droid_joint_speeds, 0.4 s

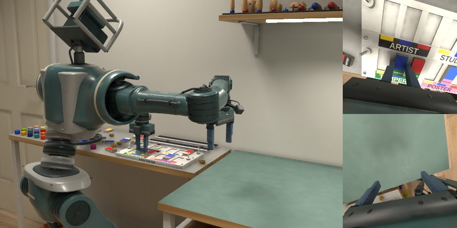R joints 105 84 -99 118 -86 95 -64, 361 -383 163, 1 0 -100, -99 -14 0, 110. L joints 70 31 -86 114 72 -92 99, 371 81 33, 0 1 -100, 29 -96 -1, 29. Torso joints 359. Base. Camera -618 -1192 514, 66 72 -19, 74 -68 1

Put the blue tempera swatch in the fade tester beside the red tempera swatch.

[0.00, 0.00, 0.00, 0.00, 0.00, 0.00, 0.00, 0.00, -0.01, 0.00, -0.01, -0.01, -0.01, 0.01, -0.01, 0.64, 0.000, 0.000, 0.000, 0.000]
